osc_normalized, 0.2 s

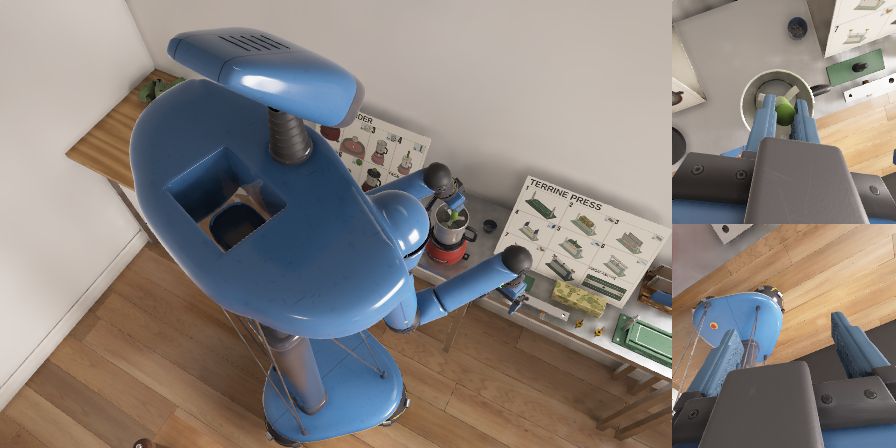R 401 -353 173, 0 0 -100, 0 -100 0, 94. L 505 -91 263, 42 -9 -90, -20 -98 0, 19. Base. Camera -289 -542 1549, 32 43 -85, 74 -67 -6

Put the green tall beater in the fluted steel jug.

[0.000, 0.000, 0.000, 0.000, 0.000, 0.000, -1.00, 0.000, -0.003, -0.094, 0.009, 0.018, -0.012, 1.00, 0.000, 0.000, 0.000]
